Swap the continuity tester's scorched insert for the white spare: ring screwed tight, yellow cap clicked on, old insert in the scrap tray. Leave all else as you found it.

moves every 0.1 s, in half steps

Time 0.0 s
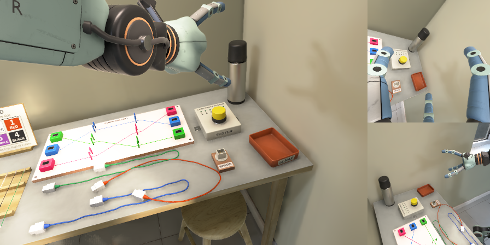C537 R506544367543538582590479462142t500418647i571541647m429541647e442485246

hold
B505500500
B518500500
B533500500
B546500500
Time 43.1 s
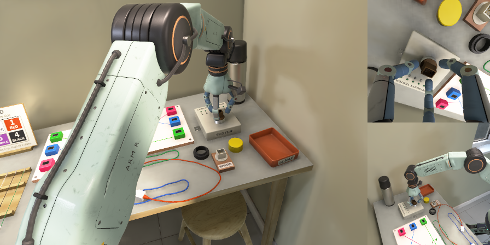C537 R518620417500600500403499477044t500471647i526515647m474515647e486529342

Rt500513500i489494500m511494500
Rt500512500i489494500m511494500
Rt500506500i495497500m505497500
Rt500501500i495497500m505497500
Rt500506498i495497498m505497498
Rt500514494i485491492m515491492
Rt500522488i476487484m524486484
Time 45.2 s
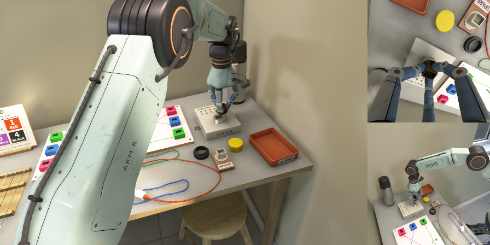C537 R522612414500600500402500482017t500484646i515508646m485509646e487525339

R560490452500514500500
R567494445500514500500
R573498442500514500500
R575502440498514500500
R573506442498514500500
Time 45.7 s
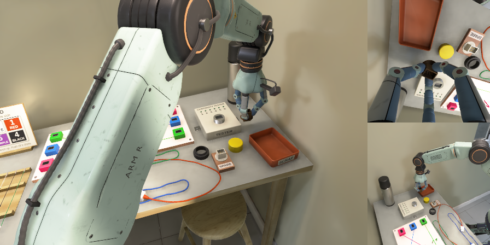C537 R541611399499600500400499496017t500484646i515508646m485509646e494521331

R571512442500514500500
R564516447500514498500
R551518459500514498500
R533524471498512500500
R520528483498510500500
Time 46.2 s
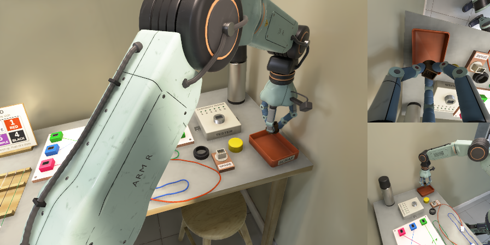C537 R556615386499600500400499509017t500484646i515508646m485509646e502522327

R509518495500506498500
Rt500520489i474487483
hold
R500500500
R500502498
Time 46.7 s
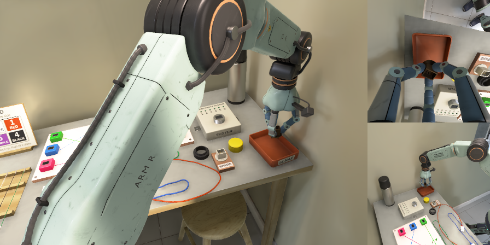C537 R557618386500600500401500512017t500484646i515508646m485509646e502523327

R496516497
R493530495
R496542497
R498546500
R500540500
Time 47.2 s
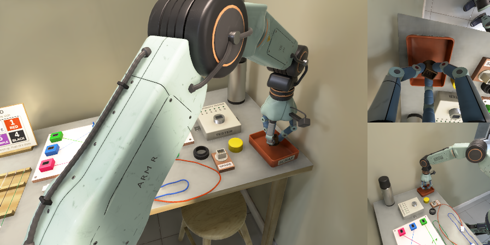C537 R556626385500600500401500511017t500484646i515508646m485509646e503525329

R500528500
R500518498
R500512500t500516492i480490488m520489488
Rt500505498i493496497m507496497
Rt500499500i501500500m499500500
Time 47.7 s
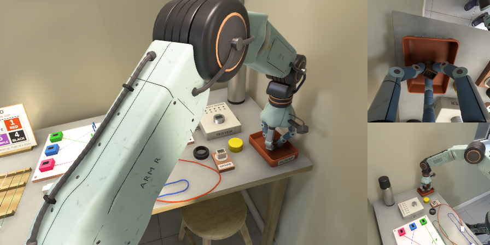C537 R556630385500600500401500511018t500484646i515508646m485509646e504527329

Rt500497500i502501500m497501500
Rt500495500i504502500m496502500
Rt500493500i505504500m495504500
Ri506504500m495504500
Ri504503500m495504500
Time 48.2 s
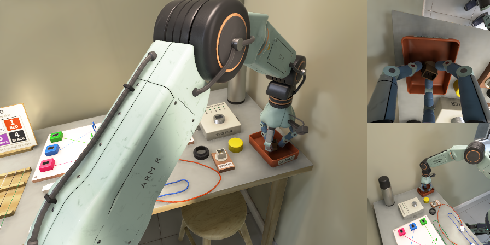C537 R556631385500600500401500511033t500476646i521512646m479513646e504527330

R500496500i501501500m498501500
R500480500m500499500
R498462500t500495500i503502500m497501500
R494454499500496502500
R488456498500492502500
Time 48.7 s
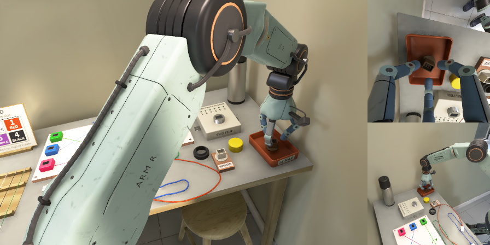C537 R556623385500600500400500510041t500471646i524514646m475514646e503524328

R469468496500488500500
R447476493500484500500
R426482490500482500500
R414486487500484500500
R405492486500484500500
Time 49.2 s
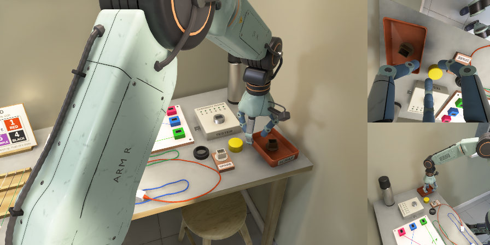C537 R540618382500600500400500496042t500470646i525515646m474514646e493513323

R405496486500482500500
R414500487500482502500
R424506488498484502500
R446512491498486502500
R465514495500486500500
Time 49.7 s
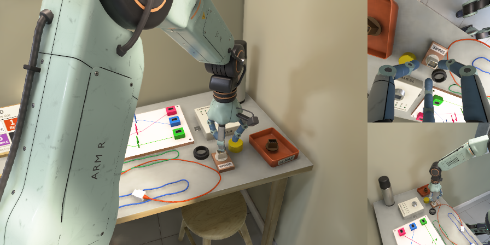C537 R517619379500600500402500479042t500470646i525515646m474515646e483505319

R484510498500492500500
R494504501
hold
hold
R496514499
R494530497500498500500
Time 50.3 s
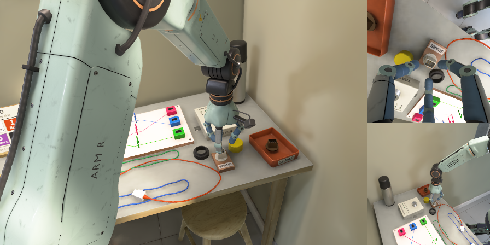C537 R516621379500600500403500477042t500470646i525515646m474515646e482505320

R496538499
R498538500t500506500i496497500m504498500
R500532500t500512500i490494500m510495500
R500524500t500512500m510495500
R500512500t500505500m507496500
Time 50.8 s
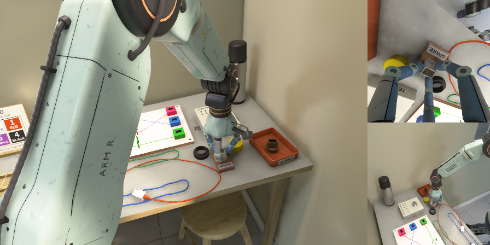C537 R515630379500600500403500476025t500480647i518510647m481511646e484508323

Rt500504498i495497498m504497498
Rt500507497i491495496m508495496
Rt500511495i487493493m512493493
hold
Rt500509496
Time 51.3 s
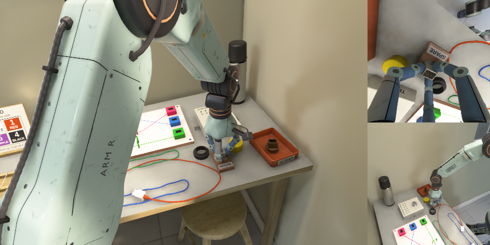C537 R515631379500600500403500476019t500483646i515509646m484509645e484508324

R500500500i489494494
Rt500507497i491495495m509496496
Rt500505498i493496497m507497497
hold
hold
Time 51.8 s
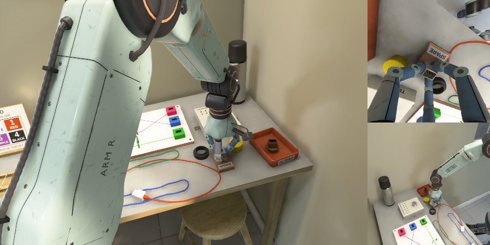C537 R515631379500600500403500476019t500483646i516509646m484509645e484508324

R500492500i492496496
R500480500
R500470500
R501462504
R502456516
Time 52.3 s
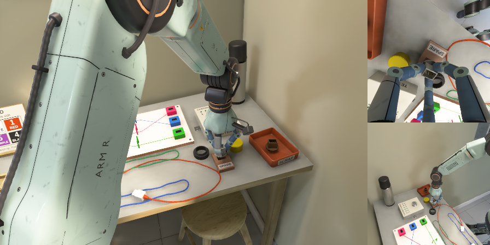C537 R515625379500600500403500476019t500483646i516509646m484509645e483506321

R504452534
R506458560
R509466582
R510476593500502500500
R511484595
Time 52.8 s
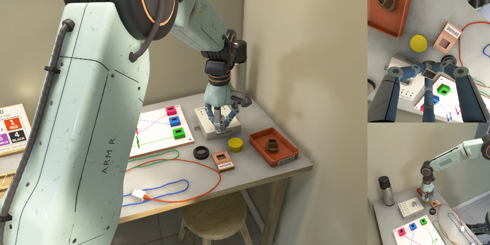C537 R517614396500600500403500477019t500483646i516509646m484509645e483511327

R510492589t500507497i490495495m509495496
R509498582t500508496i489494494m510495495
R507506566t500509496i488493494m511494495
R504512546502502500500t500507497i491495495m509495496
R503514526t500506498i492495496m508496497
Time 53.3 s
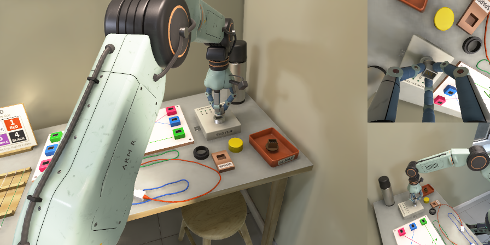C537 R519614416500600500403500478019t500483645i515509646m484509645e486526340

R501516508t500505498i493496497m507497497
R500512500
hold
hold
hold
R500500500500498500500
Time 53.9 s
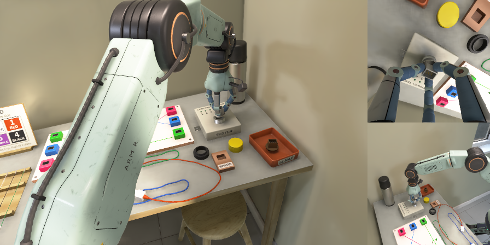C537 R519616417500600500402500478019t500483646i516509646m484509646e486527341

R498502502
R498506502
R498508502
R500510500
R500512500
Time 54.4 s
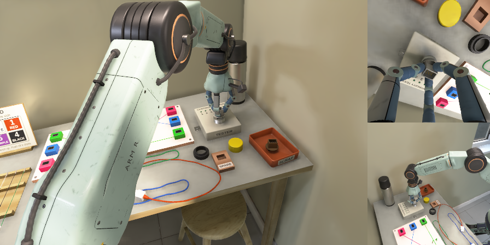C537 R519618417500600500403500477019t500483646i516509646m484509646e486528342

hold
hold
hold
R500508500
R500514500
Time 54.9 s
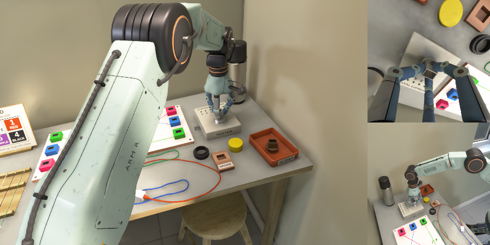C537 R519620417500600500403500477019t500483646i516509646m484509646e486529342

R500518500
R500518498i491495496m508496497
R500524498t500506497i490495495m509495496
R500526500t500507497i489495495m510495495
R500532498t500508497i489495495m511494495
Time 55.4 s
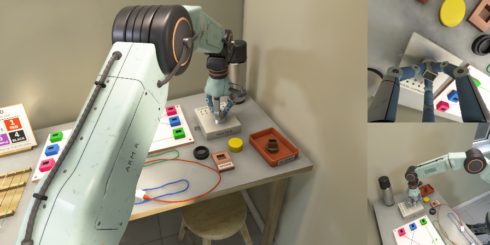C537 R519621417500600501403501477018t500484645i515508645m484509645e487529342

R500538498m511494495
hold
hold
R500524500
R500510500
R500500500
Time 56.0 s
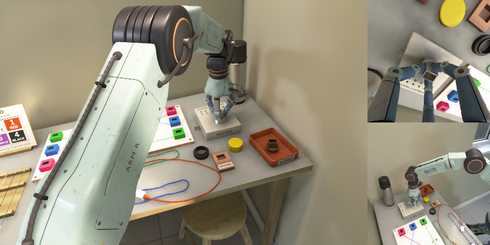C537 R519622417500600501403500477018t500484645i515507644m484508644e487530342

R500492498
R500492498
R500494500t500507496i490496495m511495495
Rt500508496i489495494m512494494
hold
Rt500506497i491496496m509496496
Rt500502499i497499499m503499499
Rt500499500i501501500m499501500
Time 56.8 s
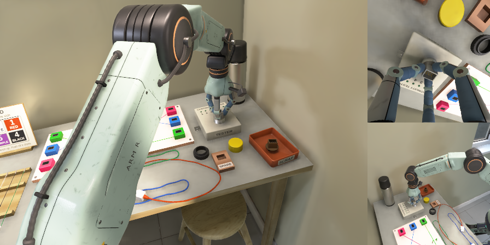C537 R519621417500600500403500477019t500483646i515508646m484509645e486529342

Rt500497500i503502500m497502500
Rt500495500i504502500m496502500
Rt500491500i507505500m493505500
Rt500492501i506504501m495503501
hold
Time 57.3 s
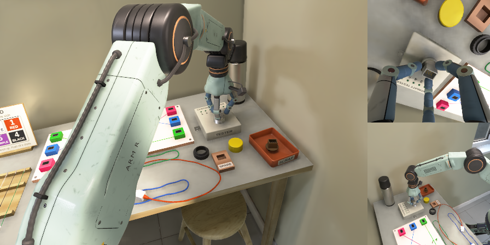C537 R519620417500600500403500477035t500475646i522512646m477513646e486529342

R500498500i502502501m499501501
R500482500
R500466498500498500500t500494500i505504500m495503500
R495464491500492500500t500487500i511507500m489507500
R487472481500484500500
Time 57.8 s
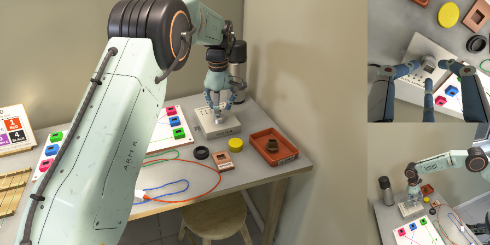C537 R518614416500600500403500475048t500467647i527516647m472516647e486526340

R477484465498478500500
R469494450498472500500
R459502435500470500500
R452508426500470502500
R452516426500470502500
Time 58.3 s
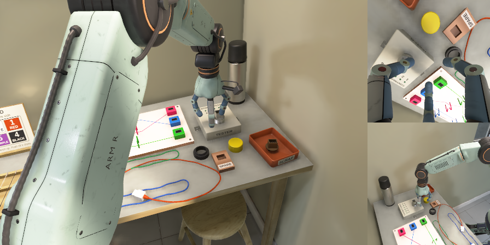C537 R509613402500600500413500451064t500460647i535520647m465520647e480512330

R454524427500470500500
R462532439498472500500
R469538452498472500500
R482540472500472500500
R492534489500478500500
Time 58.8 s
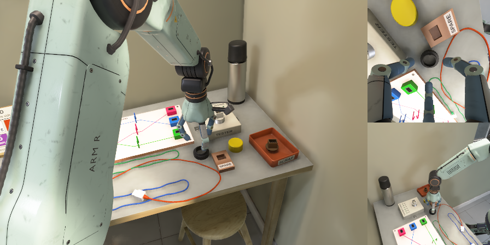C537 R500622387500600500430500429064t500460647i535520647m465520647e477505323

R497522496498488500500
hold
hold
hold
R502522500
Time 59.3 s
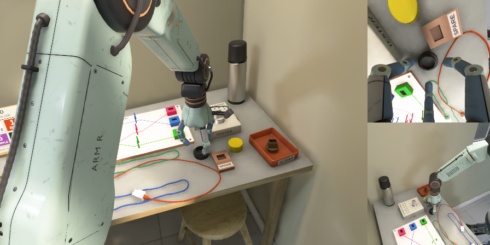C537 R499626386500600500434500425064t500460647i535520647m465520647e477506324

R502544502t500506500i495497500m505497500
R502546502t500512500i489494500m511494500
R502536500t500512500i489494500m511494500
R500520498t500512500i489494500m511494500
Rt500506498i493495497m508495497
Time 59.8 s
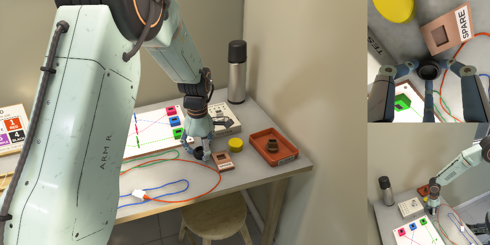C537 R500634386500600500434500425047t500470648i527516648m472517648e479511329

Rt500519492i477486488m524486488
Rt500530484i464478475m537477475
Rt500534482i460477472m540475471
hold
hold
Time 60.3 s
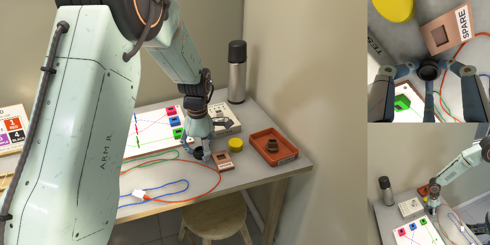C537 R500635386500600500434500425044t500471646i526515646m474517646e479511329

R500484500
R500464502500498500500
R505446509500496500500
R513436519500496500500
R523436535500496502500
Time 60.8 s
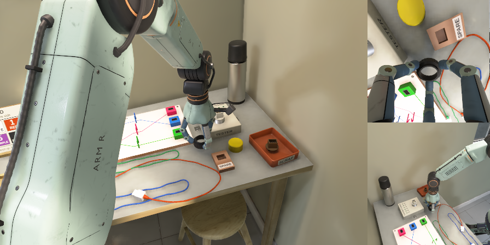C537 R502622389500600500435500424044t500471646i526515646m474517646e478507325

R531436554500496502500
R541448567500494500500
R544462573i461479474m539474472
R544476575500496500500
R544486571500494500500
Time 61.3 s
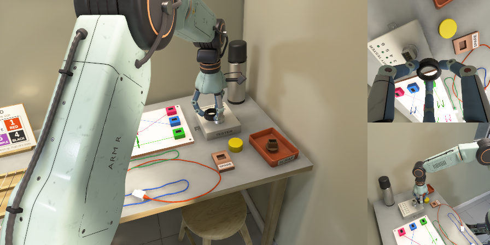C537 R513611408499600499439499421044t500471646i525515646m473517646e482515332

R538496561
R529504549502496500500
R518516530
R508526513m538473472
R503524504
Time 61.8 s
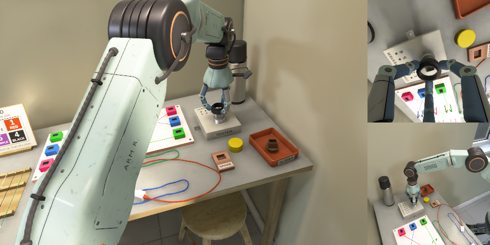C537 R518614417499600500441499419044t500471646i525516646m473517646e486527341

R500518500
R500510500
hold
hold
hold
R502500500500498498500
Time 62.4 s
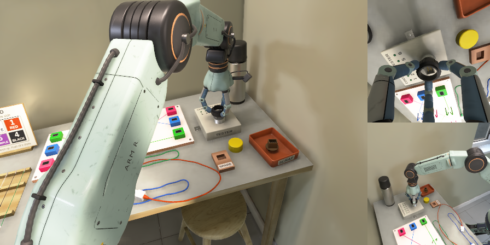C537 R518616417500600500441500419044t500471646i524516646m472516646e486528341

R502502500
R502504498500500500500
R502506498
R500508500i463477474m540475471
R500510500
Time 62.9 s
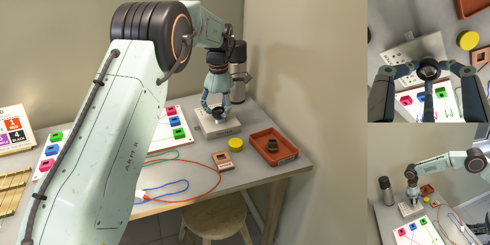C537 R519618417500600500441500419044t500471646i525516646m472516646e486528341

R500508500
hold
R500500500
hold
R500500500
R500508500
R500514500
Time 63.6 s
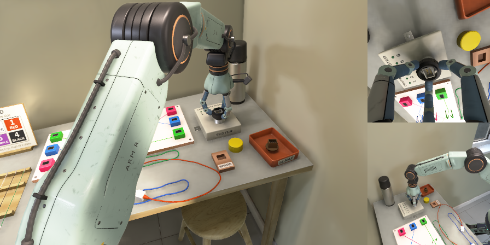C537 R519619417500600500441500419044t500471646i525515646m473516646e486529342

R500516500
R500514500
hold
hold
R500502500500546500500
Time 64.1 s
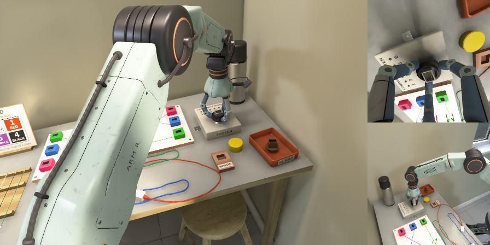C537 R519622417500600500442500419044t500471646i525515646m473516646e487529342

R500502500500592500500
R500502500500608500500
R500502500498610500500
R500502502498608500500
R502502502498610498500
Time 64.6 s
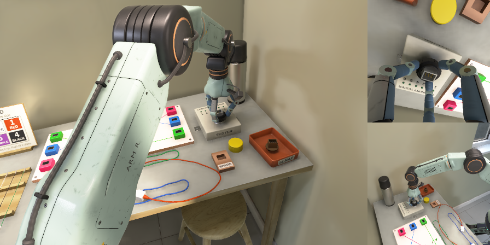C537 R518622417500600500400500501044t500471646i525515646m473517646e487529342

R502502502500612498500
R502502502500610500500
R502500502500610500500
R502502502500610500500
R502502502500608500500i461479474m538473471
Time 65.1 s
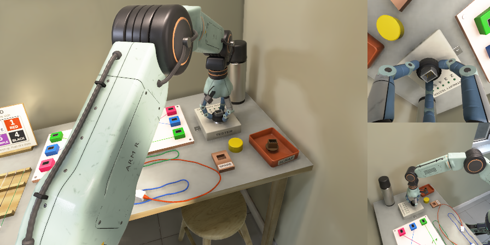C537 R518622417500600500452500588044t500471646i526515646m474517646e486529342

R502500502500608500500
R502502502500610500500
R504502501500610500500
R504500499498612500500t500533482i462480475
R504502499498610498500
